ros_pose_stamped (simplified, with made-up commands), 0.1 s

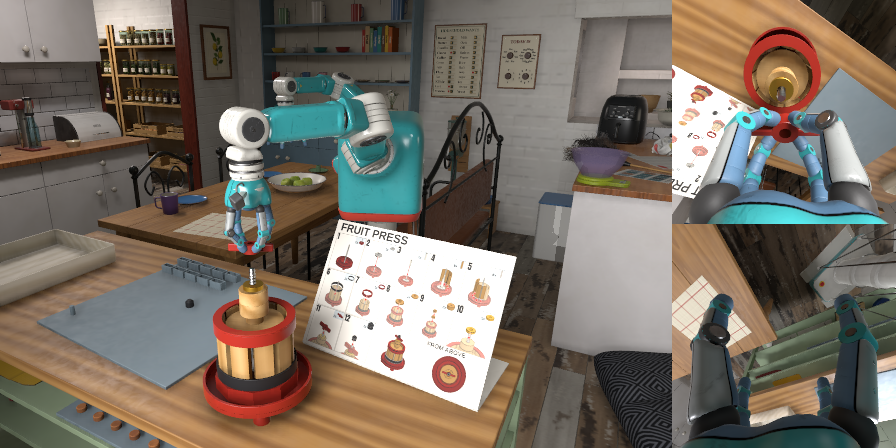R 393 -280 320, 0 0 -100, 0 100 0, 126, tips 0 -73 123, 72 0 123, 0 72 123, -72 0 123. L 194 787 306, 0 1 -100, 62 79 0, 22, tips 0 16 122, 15 0 122, 0 -20 123, -22 0 123. Base. Camera -94 1620 632, 15 -94 -31, -99 -15 0
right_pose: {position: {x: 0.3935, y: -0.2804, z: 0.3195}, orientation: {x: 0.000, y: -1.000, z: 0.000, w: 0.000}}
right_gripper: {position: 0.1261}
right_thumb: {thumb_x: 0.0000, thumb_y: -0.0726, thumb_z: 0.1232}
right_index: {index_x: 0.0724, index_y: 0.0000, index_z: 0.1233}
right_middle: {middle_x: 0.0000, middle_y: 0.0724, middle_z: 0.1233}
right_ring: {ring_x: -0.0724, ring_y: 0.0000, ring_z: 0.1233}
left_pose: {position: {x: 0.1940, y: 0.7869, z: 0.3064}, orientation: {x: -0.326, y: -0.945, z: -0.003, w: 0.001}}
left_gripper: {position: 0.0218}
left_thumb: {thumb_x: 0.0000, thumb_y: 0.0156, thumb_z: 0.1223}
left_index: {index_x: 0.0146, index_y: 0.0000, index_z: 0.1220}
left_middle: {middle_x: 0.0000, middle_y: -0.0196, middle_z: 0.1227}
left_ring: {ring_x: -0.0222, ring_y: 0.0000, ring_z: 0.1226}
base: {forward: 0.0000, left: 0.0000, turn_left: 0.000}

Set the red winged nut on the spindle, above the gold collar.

right_pose: {position: {x: 0.3938, y: -0.2805, z: 0.3194}, orientation: {x: 0.000, y: -1.000, z: 0.000, w: 0.000}}
left_pose: {position: {x: 0.1868, y: 0.7944, z: 0.3120}, orientation: {x: -0.334, y: -0.942, z: -0.003, w: 0.002}}
left_gripper: {position: 0.0070}
left_thumb: {thumb_x: 0.0000, thumb_y: 0.0025, thumb_z: 0.1153}
left_index: {index_x: -0.0034, index_y: -0.0020, index_z: 0.1115}
left_middle: {middle_x: 0.0000, middle_y: 0.0044, middle_z: 0.1097}
left_ring: {ring_x: 0.0008, ring_y: -0.0015, ring_z: 0.1106}
